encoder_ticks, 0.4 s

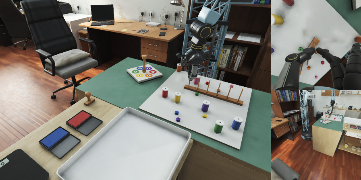R joints -12 65 -24 110 60 24 108, 597 -97 878, -9 -2 -100, -97 -22 9, 1, tips 0 -14 176, 30 120 161, 0 10 179, -30 125 157. Torso joints 758. Base. Camera 1555 -166 1390, -80 -23 -56, -26 96 -2
1915,2787,1770,3304,2734,2320,3280,1,0,-14,176,30,120,161,0,10,179,-30,125,157,758,0,0,2048

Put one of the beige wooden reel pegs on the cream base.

1912,2783,1767,3307,2732,2322,3281,0,0,-3,170,30,111,169,0,-9,168,-30,111,167,758,0,0,2048
